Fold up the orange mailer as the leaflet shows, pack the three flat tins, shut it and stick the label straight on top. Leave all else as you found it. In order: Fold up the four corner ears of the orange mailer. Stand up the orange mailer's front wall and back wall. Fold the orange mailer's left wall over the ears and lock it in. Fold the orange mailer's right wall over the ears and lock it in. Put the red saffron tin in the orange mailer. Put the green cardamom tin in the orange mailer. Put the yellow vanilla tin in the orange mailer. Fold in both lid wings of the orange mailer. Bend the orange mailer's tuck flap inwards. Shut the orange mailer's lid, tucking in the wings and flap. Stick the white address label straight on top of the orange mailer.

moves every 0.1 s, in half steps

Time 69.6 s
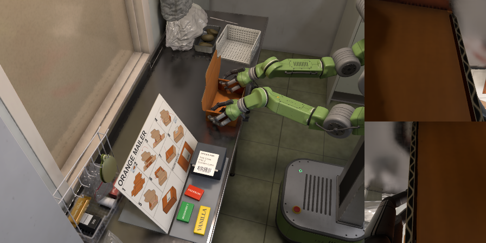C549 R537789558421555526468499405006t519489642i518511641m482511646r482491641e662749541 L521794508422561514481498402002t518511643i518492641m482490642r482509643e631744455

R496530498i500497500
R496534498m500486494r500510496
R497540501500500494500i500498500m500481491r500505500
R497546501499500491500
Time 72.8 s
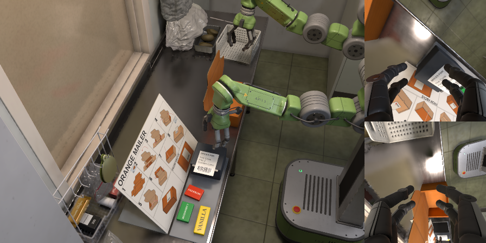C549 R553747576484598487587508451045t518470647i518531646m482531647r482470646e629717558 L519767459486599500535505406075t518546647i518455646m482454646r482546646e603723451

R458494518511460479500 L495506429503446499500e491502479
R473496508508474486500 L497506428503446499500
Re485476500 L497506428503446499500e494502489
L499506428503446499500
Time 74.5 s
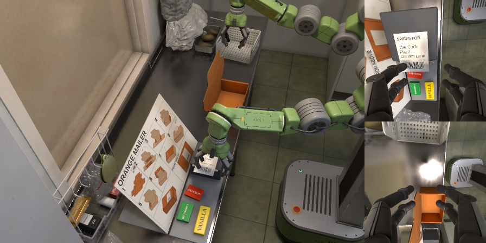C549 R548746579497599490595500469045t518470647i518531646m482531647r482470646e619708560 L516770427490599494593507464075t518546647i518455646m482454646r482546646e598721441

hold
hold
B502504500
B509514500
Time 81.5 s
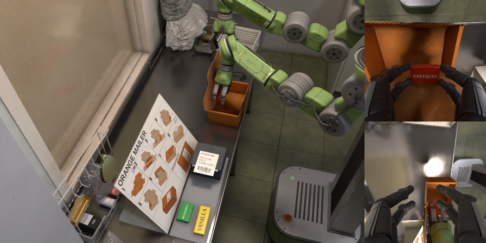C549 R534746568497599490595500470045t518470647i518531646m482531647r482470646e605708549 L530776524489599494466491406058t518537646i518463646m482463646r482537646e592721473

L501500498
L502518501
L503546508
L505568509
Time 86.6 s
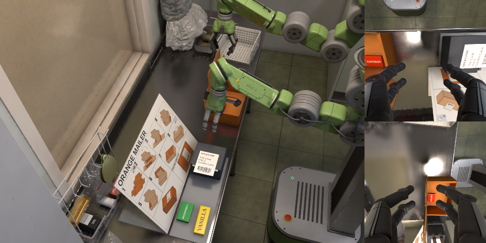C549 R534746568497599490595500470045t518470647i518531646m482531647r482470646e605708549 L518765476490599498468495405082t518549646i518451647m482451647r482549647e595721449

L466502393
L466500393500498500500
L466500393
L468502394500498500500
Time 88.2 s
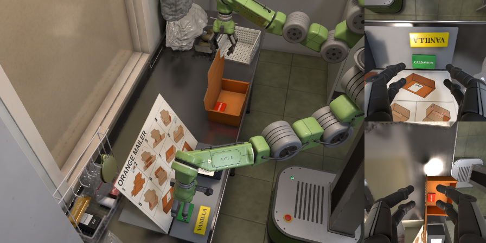C549 R534746567497599490595500470045t518470647i518531646m482531647r482470646e605708549 L490780394493600503471501404082t518549646i518451647m482451647r482549647e569720416

L501538498
hold
hold
hold
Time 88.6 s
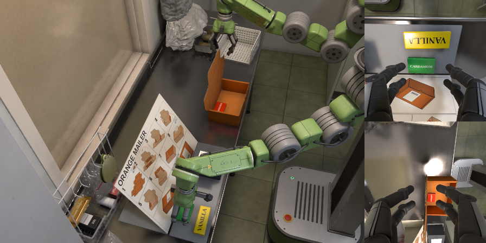C549 R534746567497599490595500470045t518470647i518531646m482531647r482470646e605708549 L490785394492600502471500404082t518549646i518451647m482451647r482549647e569723416

hold
hold
L502498505
hold
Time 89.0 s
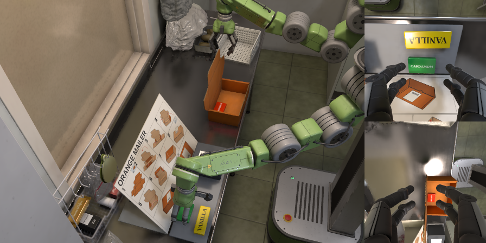C549 R534746567497599490595500470045t518470647i518531646m482531647r482470646e605708549 L490785394492600502471500404082t518549646i518451647m482451647r482549647e569723416

L503496503
hold
hold
L506518511t500501500i500498500m500499500r500502500
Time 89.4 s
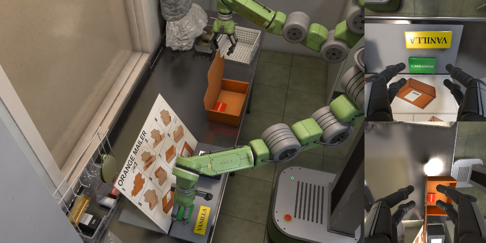C549 R534746567497599490595500470045t518470647i518531646m482531647r482470646e605708549 L490785394492600502471499404082t518549646i518451647m482451647r482549647e569723416

L510538519t500503500i500497500m500497500r500503500
L508546516i500497500
L504540506m500498500
L502524501
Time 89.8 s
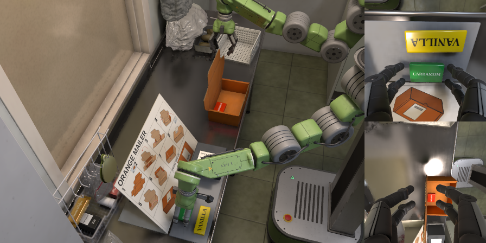C549 R534746567497599490595500470045t518470647i518531646m482531647r482470646e605708549 L491794397492600502471500404087t518552646i518449647m482448647r482552647e570727417

hold
L504498502
hold
Lt500496500i500502500m500502500r500497500
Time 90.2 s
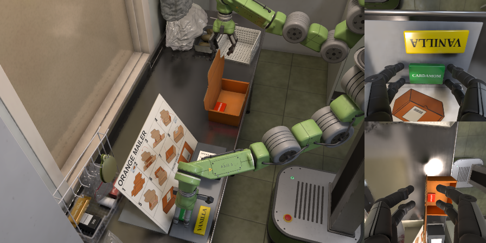C549 R534746567497599490595500470045t518470647i518531646m482531647r482470646e605708549 L491795397492600502471500404087t518552646i518448647m482448647r482552647e571728417

Lt500493500i500504500m500504500r500495500
Lt500494500i500505500m500504500r500495500
Lt500497500i500505500m500505500r500495500
Li500505500m500505500r500495500
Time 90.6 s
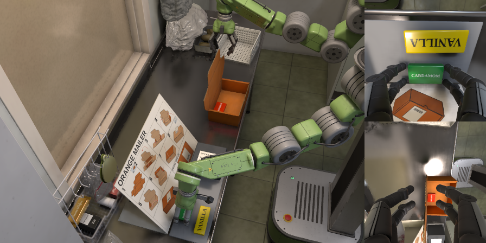C549 R534746567497599490595500470045t518470647i518531646m482531647r482470646e605708549 L491795397492600502471500404076t518546646i518454647m482453647r482546646e570727417

Lt500499500i500505500m500505500r500495500
Lt500498500i500505500m500505500r500495500
Lt500497500i500505500m500505500r500499500
Lt500496500i500499500m500499500
Lt500497500i500505500m500505500r500494500
Lt500490499i500515498m500514498r500484498
Lt500485498i500525496m500525496r500475496
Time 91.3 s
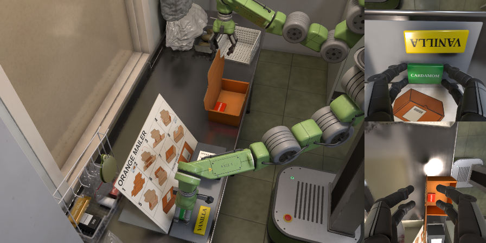C549 R534746567497599490595500470045t518470647i518531646m482531647r482470646e605708549 L491795397492600502471500404070t518544646i518457647m482457647r482543646e570727417

L502490501t500483498i500526496m500526496r500474496
L502452501
L504410502i500525496
L507388509
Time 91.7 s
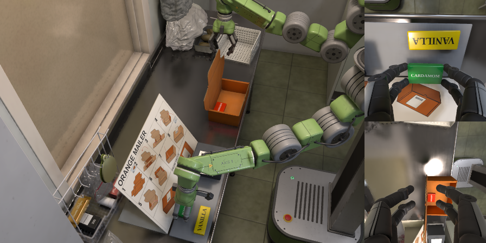C549 R534746567497599490595500470045t518470647i518531646m482531647r482470646e605708549 L491786397491600502471499404069t518543646i518458646m482458646r482543646e571724418

L514392523
L525414551498502499500
L535440579
L541468596496502498500
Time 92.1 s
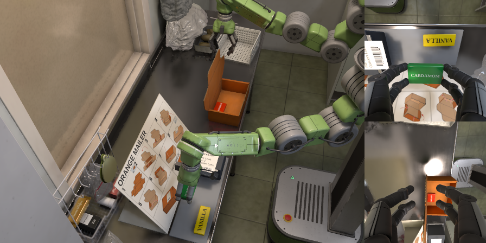C549 R534746567497599490595500470045t518470647i518531646m482531647r482470646e605708549 L495768406491600501470498405069t518543646i518458646m482458646r482543646e575719423

L545484602
L548494606496500498500
L548496606496500500500
L546498605496502500500
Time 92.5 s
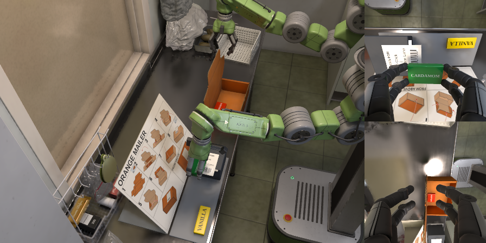C549 R534746568497599490595500470045t518470647i518531646m482531647r482470646e605708549 L504766428490599497470494405069t518543646i518458646m482458646r482543646e586721433

L546496605e534514540
L548496606498502499500
L546498605496502498500
L546496605496500498500
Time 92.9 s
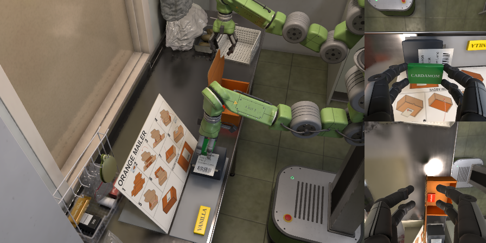C549 R534746568497599490595500470045t518470647i518531646m482531647r482470646e605708549 L514765450489599494469491405069t518543646i518458646m482458646r482543646e594723441

L548498606496500498500
L547496603496502498500
L547496603498502499500
L547496603497502501500
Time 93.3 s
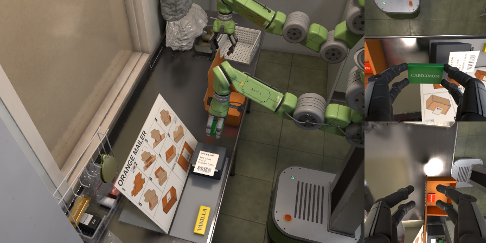C549 R534746568497599490595500470045t518470647i518531646m482531647r482470646e605708549 L522764469490599491468488406069t518543646i518458646m482458646r482543646e599721448

L545496602
L545496602496500498500
L545496602496500498500
L545496602497502501500
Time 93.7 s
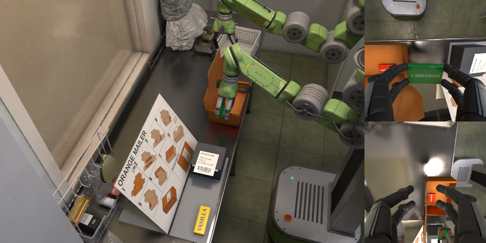C549 R534746568497599490595500470045t518470647i518531646m482531647r482470646e605708549 L533764494489599487468485407069t518543646i518458646m482458646r482543646e600718457

L544498600497502501500
L543508595
L539520589498502499500
L531546567
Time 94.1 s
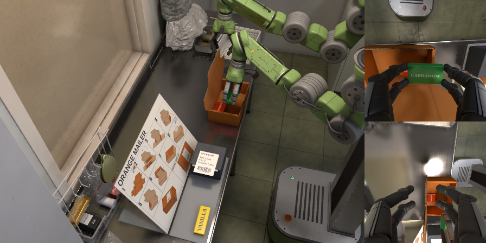C549 R534746568497599490595500470045t518470647i518531646m482531647r482470646e605708549 L541765512489598485467482407069t518543646i518458646m482458646r482543646e600716467

L519562542500500500500
L510546517
L505516504
hold
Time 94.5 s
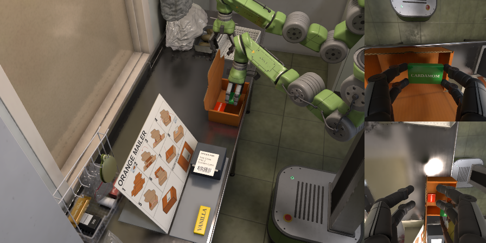C549 R534746568497599490595500470045t518470647i518531646m482531647r482470646e605708549 L544775521489598484467481407069t518543646i518458646m482458646r482543646e600719471

L502498496
hold
hold
L500498496
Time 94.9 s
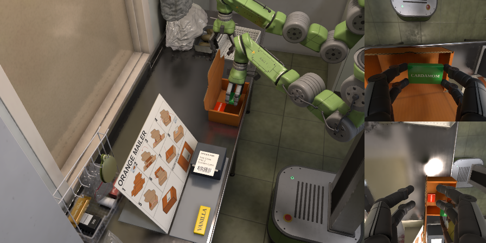C549 R534746568497599490595500470045t518470647i518531646m482531647r482470646e605708549 L544775521489598485467482407069t518543646i518458646m482458646r482543646e600719471

L499498493
hold
hold
hold
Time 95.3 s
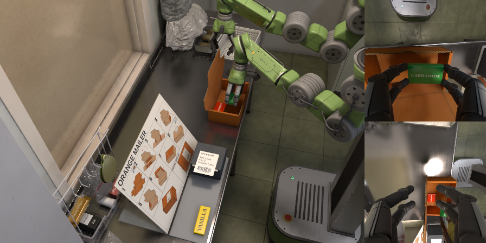C549 R534746568497599490595500470045t518470647i518531646m482531647r482470646e605708549 L544775520489598485467482407069t518543646i518458646m482458646r482543646e600719470

L505530498
L506562496
L507578494
L503574497
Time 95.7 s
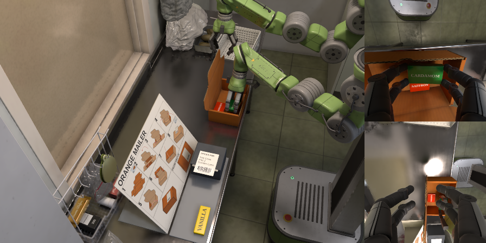C549 R534746568497599490595500470045t518470647i518531646m482531647r482470646e605708549 L545786520489598484467482407069t518543646i518458646m482458646r482543646e601725470

L502556496499502502500
L501534498
L503514499
hold
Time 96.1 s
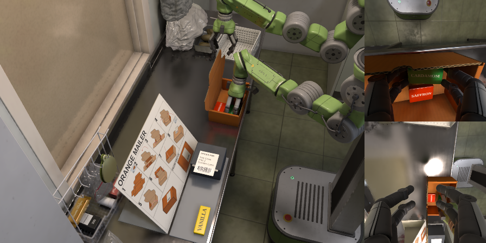C549 R534746568497599490595500470045t518470647i518531646m482531647r482470646e605708549 L545794520488598484466481408069t518543646i518458646m482458646r482543646e601728470

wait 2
Lt500487499i500519498m500519498r500480498
Lt500496500i500506500m500506500r500493500
Lt500501500i500499500m500499500r500501500
Lt500501500i500499500m500499500r500501500
Lt500501500i500498500m500498500r500501500
Lt500502500i500497500m500498500r500502500
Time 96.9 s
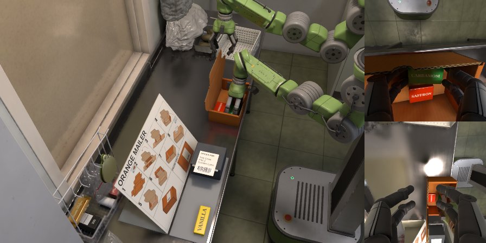C549 R534746568497599490595500470045t518470647i518531646m482531647r482470646e605708549 L545794520488598484466481408072t518546647i518457646m482456646r482545646e601728470

Lt500505500i500493500m500495500r500505500
Li500492500
Lt500502500i500491500r500503500
Li500490500
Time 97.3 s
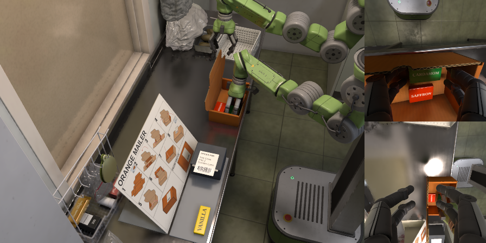C549 R534746568497599490595500470045t518470647i518531646m482531647r482470646e605708549 L545794520488598484466481408079t518550647i518454646m482451646r482550647e601728470

hold
Li500491500
L503500499
Li500492500
L503500499
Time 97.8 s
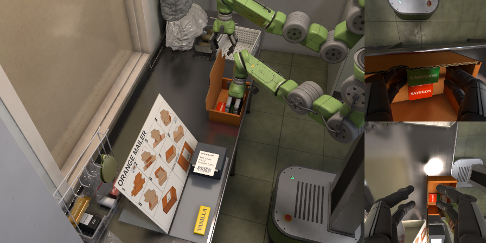C549 R534746568497599490595500470045t518470647i518531646m482531647r482470646e605708549 L545794520489598484466481408084t518550647i518450646m482451646r482550647e601728470

hold
hold
L501462498i500495500
L501430498
L501440498i500502500
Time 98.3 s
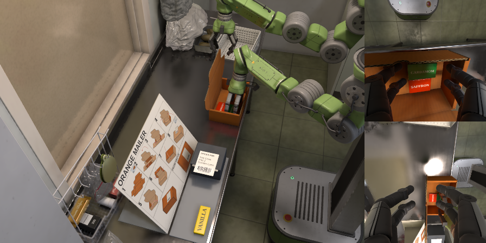C549 R534746568497599490595500470045t518470647i518531646m482531647r482470646e605708549 L544789520488598484466481408088t518550647i518445646m482451646r482550647e601725470

Li500505500
L503496497i500505500
hold
L501492498t500498500i500503500m500503500r500497500
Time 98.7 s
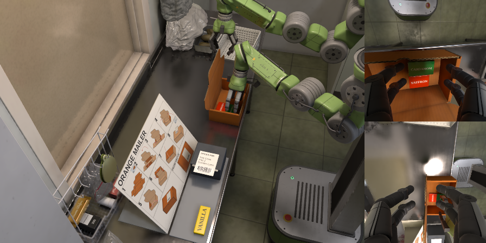C549 R534746568497599490595500470045t518470647i518531646m482531647r482470646e605708549 L545784520488598484466481408084t518549647i518450646m482451646r482550647e601724470

L501456498t500492500i500508500m500509500r500491500
L500416494502498501500t500489500i500512500m500512500r500488500
L495404474502490501500t500491500i500512500m500511500r500488500e495468491
L490418451502482501500t500496500i500505500m500505500r500495500e492486482
